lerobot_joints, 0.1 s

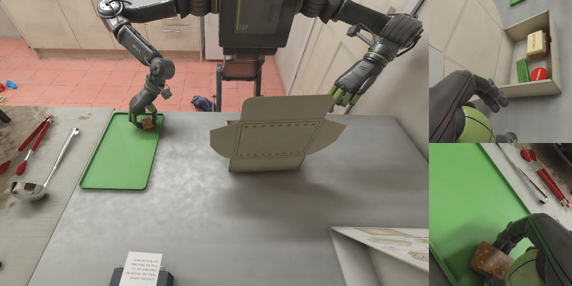R joints 68 77 -91 122 40 -90 118, 387 -418 19, 0 0 -100, 41 -91 0, 35, tips 15 21 124, 24 71 125, 7 72 125, -10 40 62, -21 39 56. L joints 64 63 -51 112 91 -70 -11, 454 215 174, 3 -1 -100, -57 82 -2, 36, tips 15 -21 125, 24 -72 125, 6 -72 125, -10 -40 66, -21 -39 59. Torso joints 378. Base. Camera 952 -154 588, -63 0 -77, -1 100 1
{"right_j1.pos": 68.3, "right_j2.pos": 76.6, "right_j3.pos": -91.4, "right_j4.pos": 121.8, "right_j5.pos": 39.7, "right_j6.pos": -90.2, "right_j7.pos": 118.2, "right_grip.pos": 37, "right_thumb_x.pos": 14.9, "right_thumb_y.pos": 20.9, "right_thumb_z.pos": 124.2, "right_index_x.pos": 23.6, "right_index_y.pos": 71.1, "right_index_z.pos": 125.1, "right_middle_x.pos": 6.7, "right_middle_y.pos": 71.5, "right_middle_z.pos": 125.0, "right_ring_x.pos": -9.8, "right_ring_y.pos": 40.1, "right_ring_z.pos": 62.4, "right_little_x.pos": -20.7, "right_little_y.pos": 39.5, "right_little_z.pos": 56.3, "left_j1.pos": 63.8, "left_j2.pos": 62.7, "left_j3.pos": -51.2, "left_j4.pos": 112.5, "left_j5.pos": 90.5, "left_j6.pos": -70.3, "left_j7.pos": -11.1, "left_grip.pos": 37, "left_thumb_x.pos": 14.9, "left_thumb_y.pos": -21.4, "left_thumb_z.pos": 124.8, "left_index_x.pos": 23.6, "left_index_y.pos": -71.8, "left_index_z.pos": 125.3, "left_middle_x.pos": 6.1, "left_middle_y.pos": -72.3, "left_middle_z.pos": 125.1, "left_ring_x.pos": -9.9, "left_ring_y.pos": -40.4, "left_ring_z.pos": 65.9, "left_little_x.pos": -21.1, "left_little_y.pos": -39.3, "left_little_z.pos": 59.3, "t1.pos": 378.4, "forward.pos": 0.0, "left.pos": 0.0, "turn_left.pos": 0.0}

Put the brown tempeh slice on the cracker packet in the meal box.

{"right_j1.pos": 68.3, "right_j2.pos": 76.5, "right_j3.pos": -91.4, "right_j4.pos": 121.6, "right_j5.pos": 39.8, "right_j6.pos": -90.1, "right_j7.pos": 118.1, "right_grip.pos": 20, "right_thumb_x.pos": 15.2, "right_thumb_y.pos": 28.3, "right_thumb_z.pos": 123.3, "right_index_x.pos": 23.1, "right_index_y.pos": 67.7, "right_index_z.pos": 124.6, "right_middle_x.pos": 6.6, "right_middle_y.pos": 67.8, "right_middle_z.pos": 124.2, "right_ring_x.pos": -9.8, "right_ring_y.pos": 40.1, "right_ring_z.pos": 59.4, "right_little_x.pos": -20.3, "right_little_y.pos": 40.2, "right_little_z.pos": 54.8, "left_j1.pos": 63.8, "left_j2.pos": 62.7, "left_j3.pos": -51.2, "left_j4.pos": 112.5, "left_j5.pos": 90.5, "left_j6.pos": -70.3, "left_j7.pos": -11.1, "left_grip.pos": 37, "left_thumb_x.pos": 14.8, "left_thumb_y.pos": -21.5, "left_thumb_z.pos": 124.8, "left_index_x.pos": 23.8, "left_index_y.pos": -72.0, "left_index_z.pos": 125.5, "left_middle_x.pos": 6.1, "left_middle_y.pos": -72.2, "left_middle_z.pos": 125.2, "left_ring_x.pos": -9.9, "left_ring_y.pos": -40.4, "left_ring_z.pos": 65.7, "left_little_x.pos": -20.8, "left_little_y.pos": -39.3, "left_little_z.pos": 59.4, "t1.pos": 378.4, "forward.pos": -0.1, "left.pos": 0.0, "turn_left.pos": 0.0}
